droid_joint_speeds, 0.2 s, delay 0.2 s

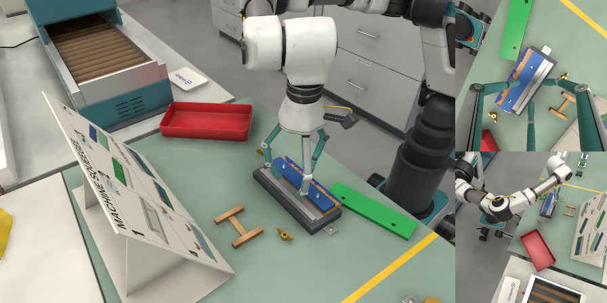R joints 108 24 -94 75 -82 92 -125, 626 -35 921, 1 0 -100, 100 -7 1, 60, tips 0 -36 199, 32 18 199, -31 18 199. Torso joints 247. Camera 1009 277 1427, -43 -62 -66, -78 62 -7

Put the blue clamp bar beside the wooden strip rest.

[-0.06, 0.01, -0.02, 0.04, -0.05, -0.06, 0.02, 0.66, 0.000, 0.000, 0.000, 0.000, 0.000, 0.000, 0.000, 0.000, 0.000, 0.000]
